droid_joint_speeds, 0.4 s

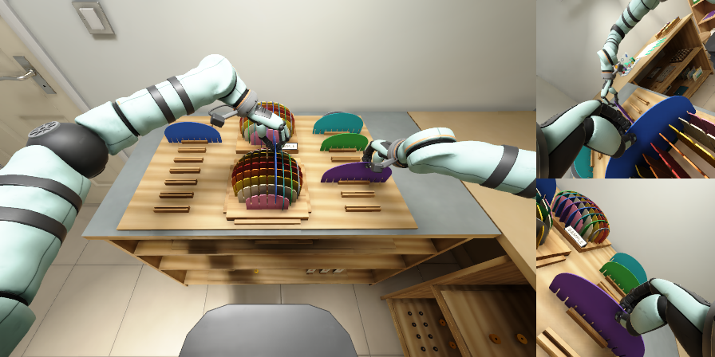R joints 61 82 -63 119 62 -65 86, 520 -290 952, 12 1 -99, 99 1 12, 0, tips 15 37 101, 19 46 103, 5 46 103. L joints 85 37 -62 74 141 -78 -27, 517 -18 1020, -9 -15 -98, 12 98 -16, 0, tips 15 -37 101, 19 -46 104, 5 -45 101. Torso joints 250. Base. Head 0 45. Camera 136 -1 1370, 62 0 -78, 0 -100 0

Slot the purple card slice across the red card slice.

[0.00, 0.00, 0.00, 0.00, 0.00, 0.00, 0.00, 1.00, 0.000, 0.000, 0.000, 0.000, 0.000, 0.000, 0.000, 0.000, 0.000, -0.13, -0.05, -0.01, -0.02, -0.11, 0.07, -0.10, 1.00, 0.000, 0.000, 0.000, 0.000, 0.000, 0.000, 0.000, 0.000, 0.000, 0.000, 0.000, 0.000, 0.000, 0.00, 0.00]
